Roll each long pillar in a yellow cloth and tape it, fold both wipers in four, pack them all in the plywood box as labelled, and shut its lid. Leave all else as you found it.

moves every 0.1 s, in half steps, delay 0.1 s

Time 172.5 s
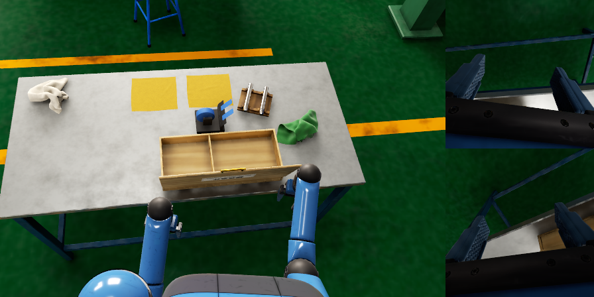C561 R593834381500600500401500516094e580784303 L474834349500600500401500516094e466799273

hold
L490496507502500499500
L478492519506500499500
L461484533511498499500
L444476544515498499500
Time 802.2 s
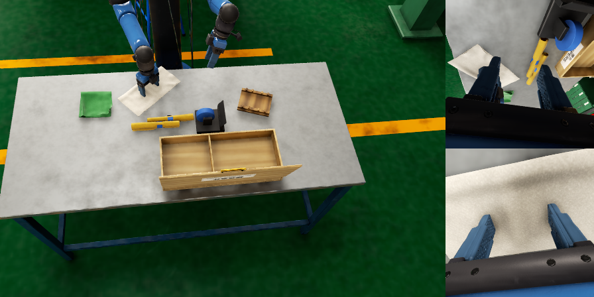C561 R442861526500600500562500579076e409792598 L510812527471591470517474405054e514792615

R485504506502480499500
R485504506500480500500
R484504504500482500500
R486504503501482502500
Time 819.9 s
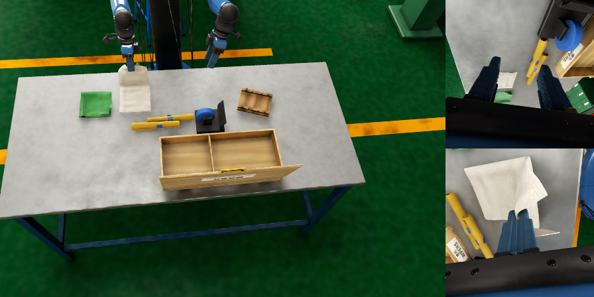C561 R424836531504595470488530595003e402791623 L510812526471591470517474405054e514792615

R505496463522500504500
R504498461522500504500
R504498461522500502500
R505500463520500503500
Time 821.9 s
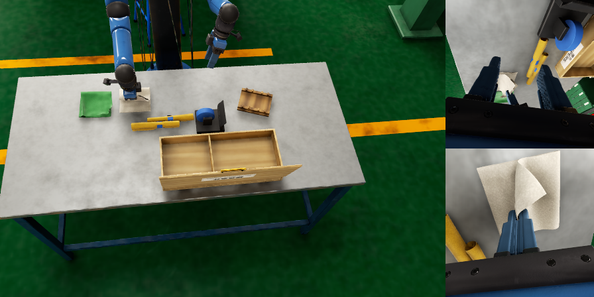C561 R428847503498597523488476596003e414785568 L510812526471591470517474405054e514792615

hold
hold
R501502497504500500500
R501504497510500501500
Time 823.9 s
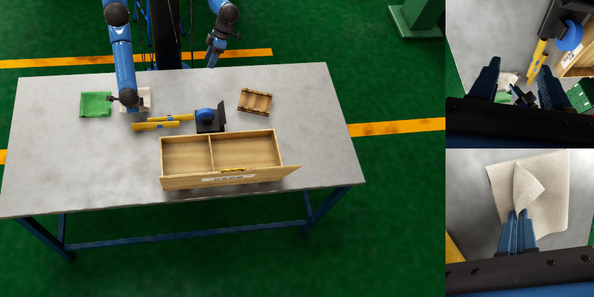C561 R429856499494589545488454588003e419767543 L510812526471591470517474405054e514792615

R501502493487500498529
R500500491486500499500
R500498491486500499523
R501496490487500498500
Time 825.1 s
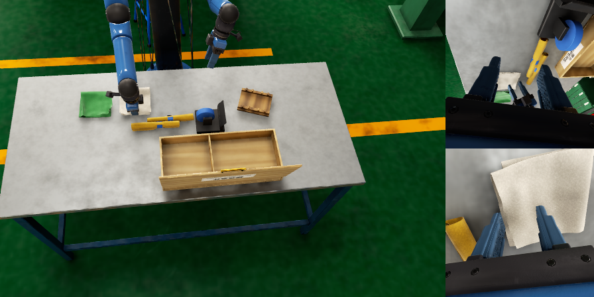C561 R429856495496596526487473596046e417777555 L510812526471591470517474405054e514792615

R498496505495500498503
R498494513490500499510
R496494522486500499500
R497496529480500497507
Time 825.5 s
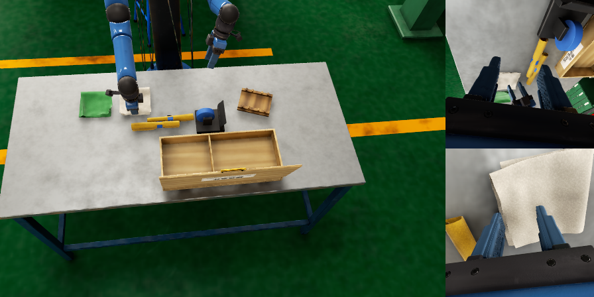C561 R429855496496598521487478597056e415782563 L510812526471591470517474405054e514792615

R495500532479500495500
R495506532480500497500
R495512525481500499500
R498518517486500499500
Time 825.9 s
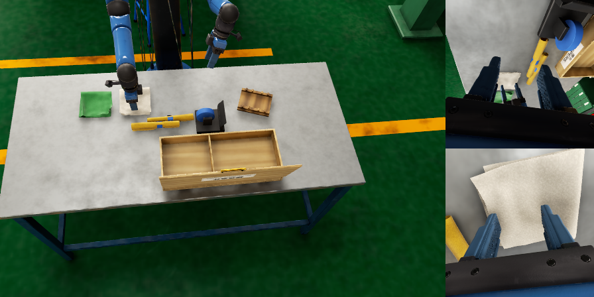C561 R428855503499600506487494599059e412789579 L510811527471591470517474405054e514792615

R499520510492500498500
R500518504
R498510501
hold
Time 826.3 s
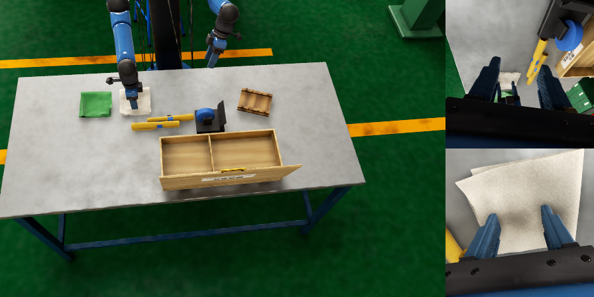C561 R428859505500600501487499599059e411790582 L510812526471591470517474405054e514792615

R500500500
hold
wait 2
R500502500
hold
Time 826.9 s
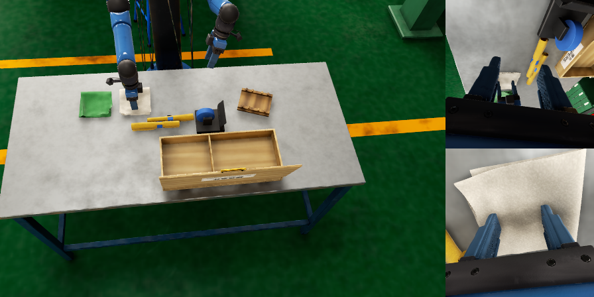C561 R428859505500600501487499599059e411790582 L510812526471591470517474405054e514792615

hold
R500502500
hold
hold
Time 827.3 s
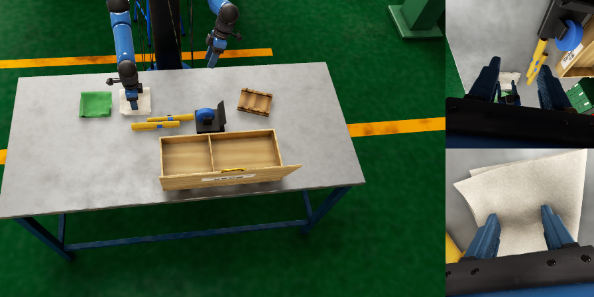C561 R428860505500600501487499599059e411790582 L510812526471591470517474405054e514792615

hold
R501502502
R499504503
R499502507
R499502514
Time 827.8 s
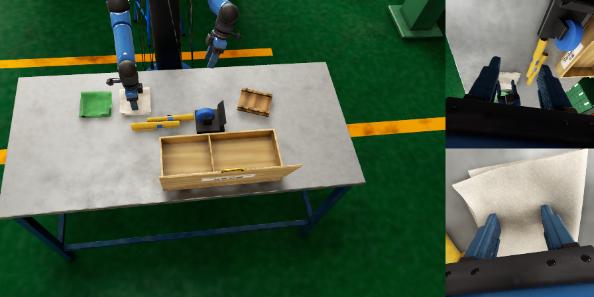C561 R428860506500600501487499599059e411790583 L510812526471591470517474405054e514792615

R496504522
R495502528
R495502532
R497504531
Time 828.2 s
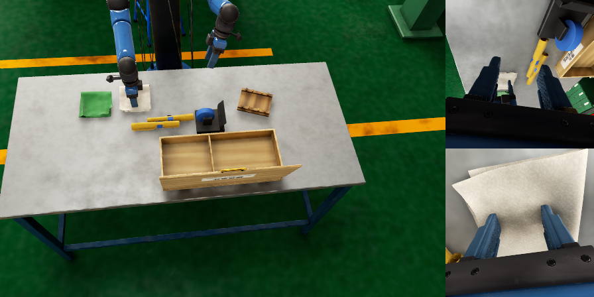C561 R427860511500600500487500599059e410791588 L510812526471591470517474405054e514792615

R497504531
R498504533501500502500
R496504534
R495504532
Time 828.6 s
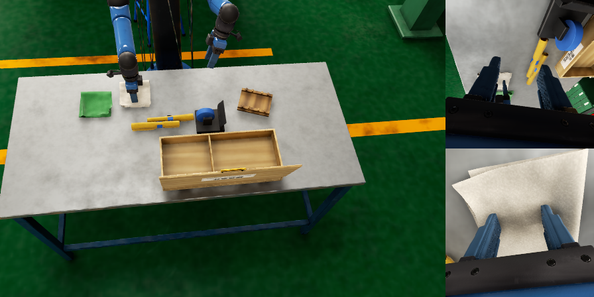C561 R426860517499600500487500599059e409792595 L510812526471591470517474405054e514792615

R495504532
R496504534
R497504531
R497504531
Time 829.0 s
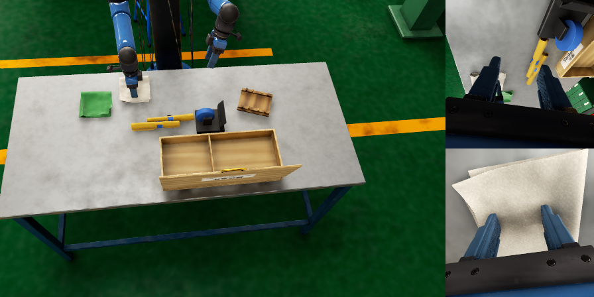C561 R425860524499600500487500599059e407793601 L510812526471591470517474405054e514792615

R496504534
R496504534
R495504532
R495504532
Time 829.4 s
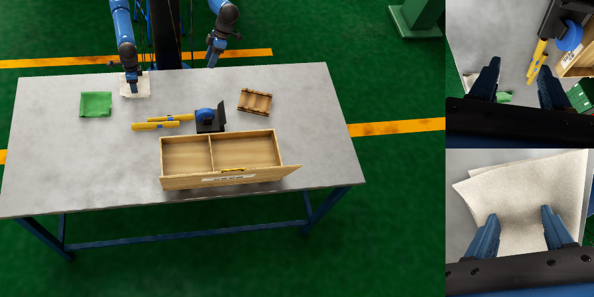C561 R425860531499600500487500599059e406793608 L510812526471591470517474405054e514792615

R495504532
R497504531
R498502526
R497504520
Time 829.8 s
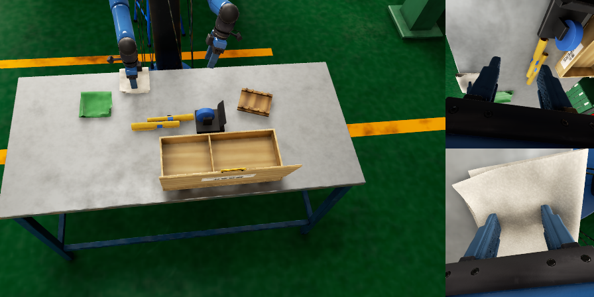C561 R424860537499600500487500599059e404792613 L510812526471591470517474405054e514792615

hold
hold
R499504503
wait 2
R498502505
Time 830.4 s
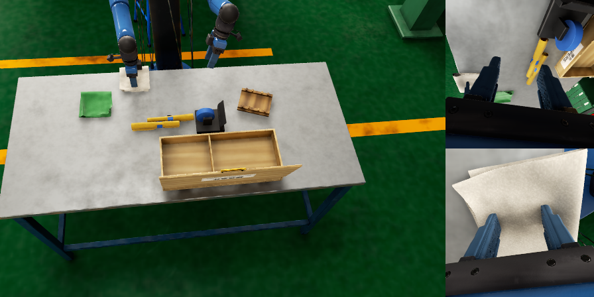C561 R424860538499600500487500599059e404792614 L510812526471591470517474405054e514792615

R498502508
R499504510
hold
R498502505
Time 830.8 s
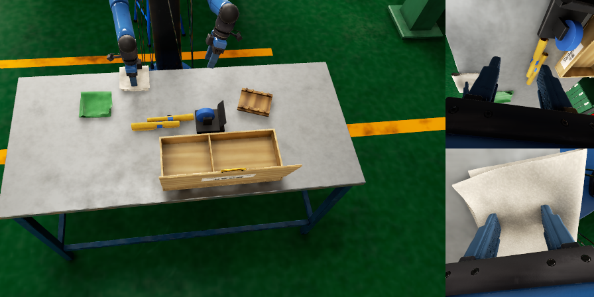C561 R424860539499600500487500599059e404792616 L510812526471591470517474405054e514792615

hold
R499504503
hold
R500498500500500500500
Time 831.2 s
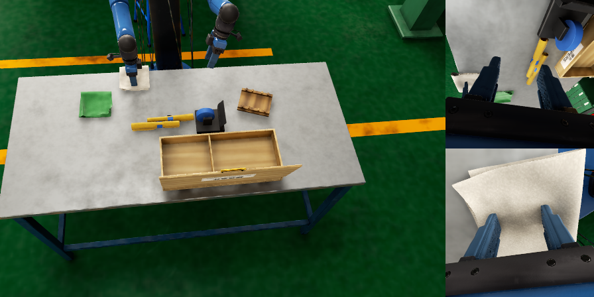C561 R423860539499600500487500599059e404792616 L510812526471591470517474405054e514792615

R500488500502500499500
R501476502502500499500
R501464502493500499500
R500458504485500497500
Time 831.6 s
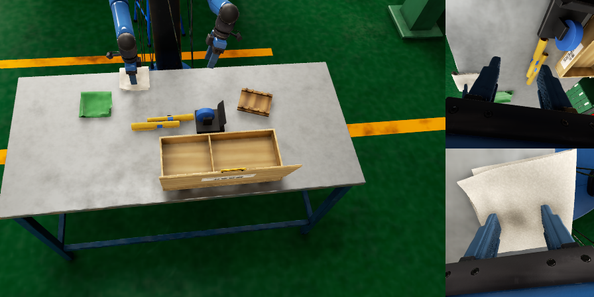C561 R424856539500600498487502599059e403792618 L510812526471591470517474405054e514792615

R499460510478500496500
R498464517473500496497
R496474522471500497500
R495484525470500496500
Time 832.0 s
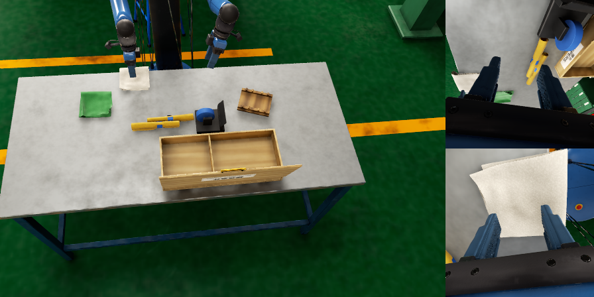C561 R423848543502598479487521597056e398788631 L510812526471591470517474405054e514792615

R496492530470500496500
R495496532473500496497
R494500535473500496500
R493500538470500496500
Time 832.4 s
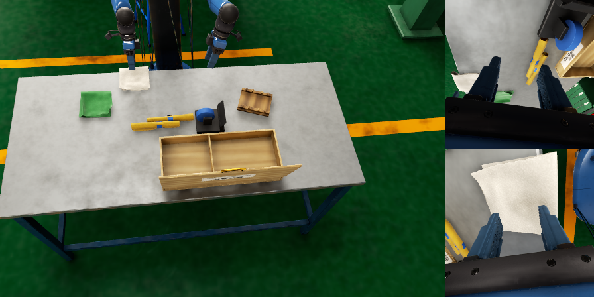C561 R422847550505591459488541590053e390780647 L510812526471591470517474405054e514792615

R493502538470500496500
R493504533471500497500
R495512525476500497500
R498522522480500497497
